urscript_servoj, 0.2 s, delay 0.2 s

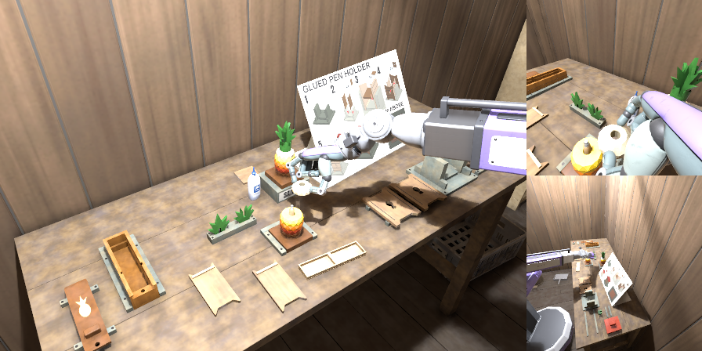R joints -40 79 71 35 -40 -1, 491 512 128, -31 47 -83, 84 54 -1, 18, tips 16 21 105, 17 75 105, 7 33 70, -8 29 64, -17 31 56. Torso joints 697. Base. Camera -199 818 756, 75 -23 -62, -29 -96 -1
servoj([-0.6952, 1.3704, 0.071, 0.6151, -0.6940, -0.0105])
rq_move(207)
set_thumb([0.016, 0.021, 0.105])
set_index([0.017, 0.075, 0.105])
set_middle([0.007, 0.033, 0.070])
set_ring([-0.008, 0.029, 0.064])
set_little([-0.017, 0.031, 0.056])
set_torso([0.697])
set_base([0.000, 0.000, 0.0000])

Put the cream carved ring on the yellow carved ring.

servoj([-0.7671, 1.3423, 0.072, 0.6168, -0.6020, -0.0068])
rq_move(249)
set_thumb([0.016, 0.027, 0.104])
set_index([0.018, 0.069, 0.103])
set_middle([0.007, 0.033, 0.069])
set_ring([-0.009, 0.029, 0.062])
set_little([-0.017, 0.031, 0.057])
set_base([0.000, 0.000, -0.0001])
